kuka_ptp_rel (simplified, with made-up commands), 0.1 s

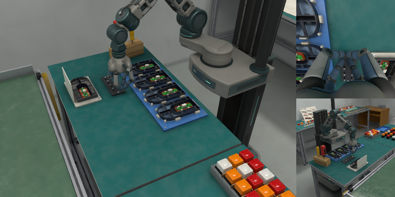R joints 72 -77 34 99 -1 47 53, 517 -116 861, -1 1 -100, 69 -73 -1, 15, tips 0 -17 157, 17 0 157, 0 17 158, -17 0 157. Torso joints 581. Base. Camera 936 941 1675, -37 -69 -62, -88 47 -1

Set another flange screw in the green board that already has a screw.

PTP_REL {A1 -0.18, A2 1.55, A3 1.44, A4 -2.03, A5 0.04, A6 0.63, A7 -1.40}
GRIP(15.1)
